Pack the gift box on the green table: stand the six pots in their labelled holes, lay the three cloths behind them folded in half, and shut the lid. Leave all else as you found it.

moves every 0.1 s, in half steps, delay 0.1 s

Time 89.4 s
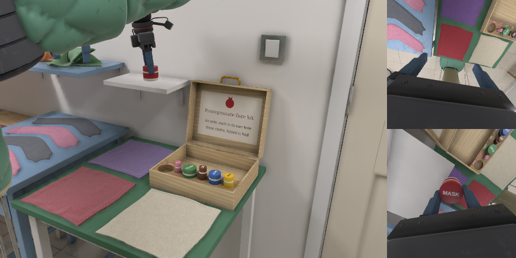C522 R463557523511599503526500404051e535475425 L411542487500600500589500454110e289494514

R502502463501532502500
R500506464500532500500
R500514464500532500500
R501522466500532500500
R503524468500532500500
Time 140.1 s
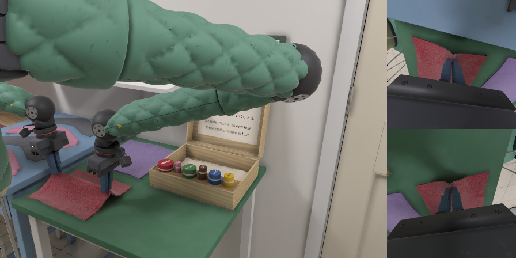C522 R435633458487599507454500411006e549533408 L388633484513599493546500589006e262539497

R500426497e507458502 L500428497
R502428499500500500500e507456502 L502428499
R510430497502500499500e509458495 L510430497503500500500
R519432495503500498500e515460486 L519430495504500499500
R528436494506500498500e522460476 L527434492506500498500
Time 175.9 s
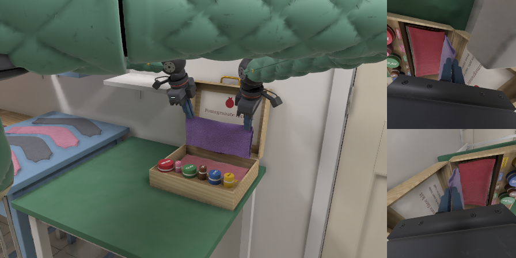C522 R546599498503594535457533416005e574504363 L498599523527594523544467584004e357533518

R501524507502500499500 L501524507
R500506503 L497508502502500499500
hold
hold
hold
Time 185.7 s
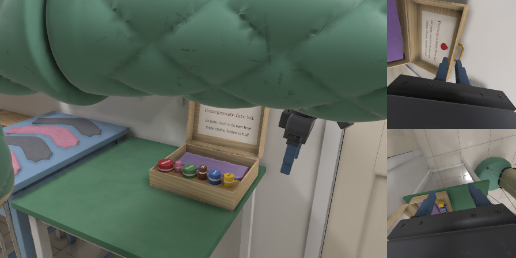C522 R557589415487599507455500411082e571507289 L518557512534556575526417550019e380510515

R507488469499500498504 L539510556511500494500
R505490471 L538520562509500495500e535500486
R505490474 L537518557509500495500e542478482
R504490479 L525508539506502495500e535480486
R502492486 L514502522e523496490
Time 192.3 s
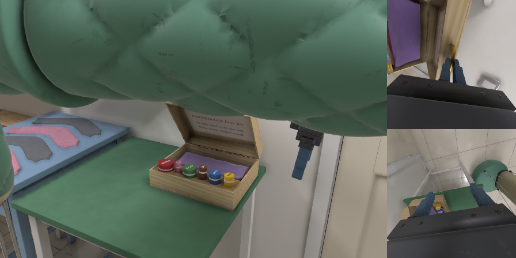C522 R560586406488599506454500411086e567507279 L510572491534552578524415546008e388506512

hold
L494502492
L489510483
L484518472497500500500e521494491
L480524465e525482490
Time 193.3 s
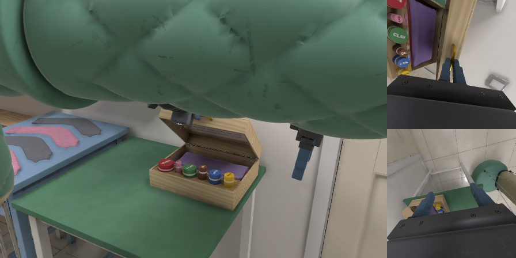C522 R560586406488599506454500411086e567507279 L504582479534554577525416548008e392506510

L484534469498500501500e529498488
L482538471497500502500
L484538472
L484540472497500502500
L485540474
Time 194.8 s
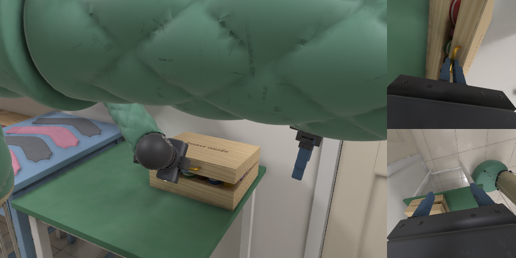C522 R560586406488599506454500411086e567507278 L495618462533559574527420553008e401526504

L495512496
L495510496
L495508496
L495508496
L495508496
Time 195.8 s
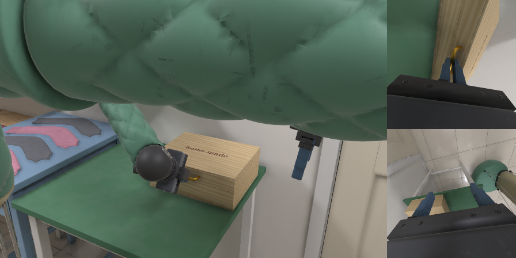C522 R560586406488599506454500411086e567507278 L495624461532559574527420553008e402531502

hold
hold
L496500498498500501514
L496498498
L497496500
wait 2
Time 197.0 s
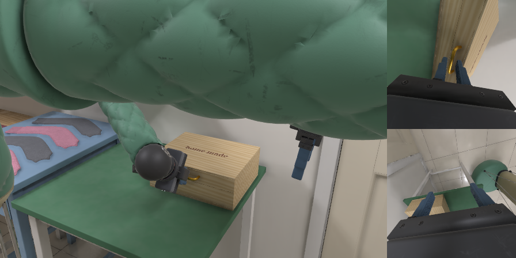C522 R560586406488599506454500411092e567507279 L494623460532560573528420553022e402530502

R496498498 L478464459498500501518e521478491
L466458466494502502500e507464502
R496496498500500500504 L454460480490502503531e478466520
L446462489484500505500
L445462492485500507539
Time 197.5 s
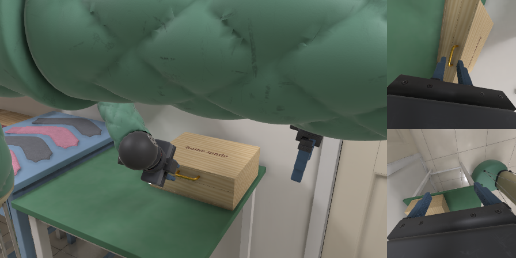C522 R560586406488599506454500411102e567507279 L486614452532565569530424558038e402523504

L445464492485500507500
R499498498500500500504 L447462491483502508513
L447462491483502508500
L446462489484500505513
L446464489484500505500
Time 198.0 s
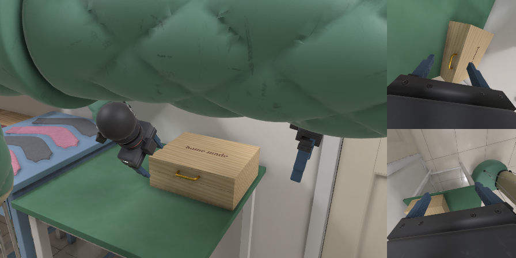C522 R560586406488599506454500411106e567507279 L472604450528577558535436568089e388517511

R497496500500500500503 L447462491485502507514
L445462492485502507500
L448464492485500507503
L461474492488500504500
L475482494492500503500
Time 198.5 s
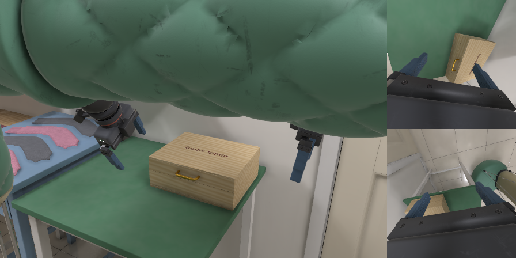C522 R560586406488599506454500411109e567507279 L458595448524586546539448576110e373512517

hold
L496496498
hold
hold
hold
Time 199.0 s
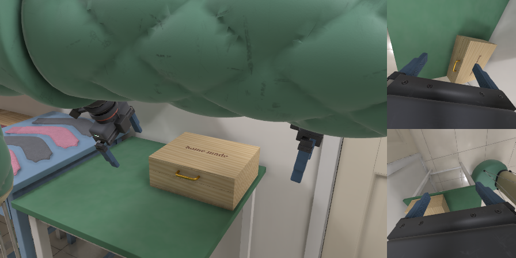C522 R560586406488599506454500411109e567507279 L456594447523587544540450577110e370511518

hold
hold
R496496498 L497498500
hold
hold
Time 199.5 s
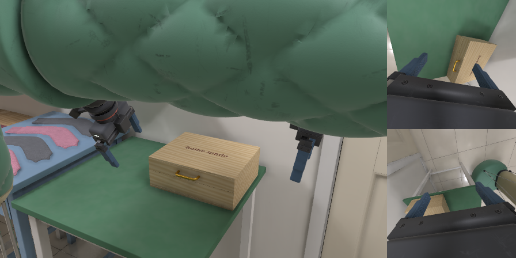C522 R560586406488599506454500411109e567507279 L456594447523587544540450577110e370511518

R497496500
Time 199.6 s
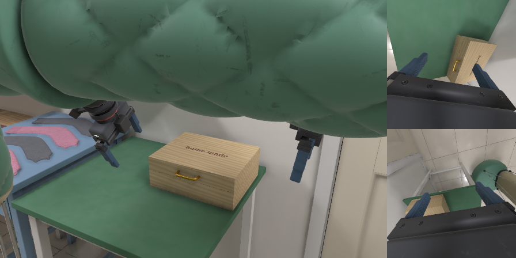C522 R560586406488599506454500411109e567507278 L456594447523587544540450577110e370511518

hold
hold
hold
L497498500
hold
hold
L496498498
done
